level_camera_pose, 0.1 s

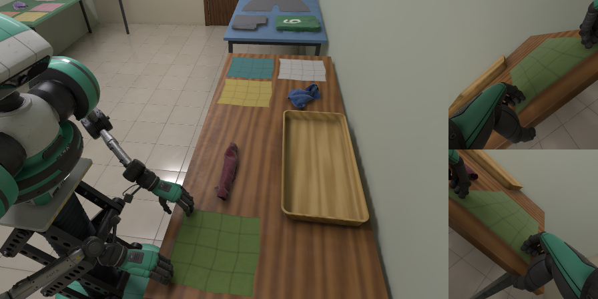R -234 892 450, 22 98 0, 98 -22 -5, 57, tips 15 11 125, 21 83 125, 4 83 125, -13 84 122, -27 86 109. L -196 893 676, 20 98 -5, -95 21 24, 62, tips 14 -8 124, 21 -85 126, 4 -86 125, -13 -86 122, -27 -88 109. Base. Camera 1680, -2 66 75, 100 3 0
R441723363522598500598478495057t500500500i500500500m500500500r500500500l500500500 L451723419520598495405521524062t500500500i500500500m500500500r500500500l500500500 B500500500

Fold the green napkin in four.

R441724363521598500598479496057m501500500r500501500 L451724419520598495405521524061
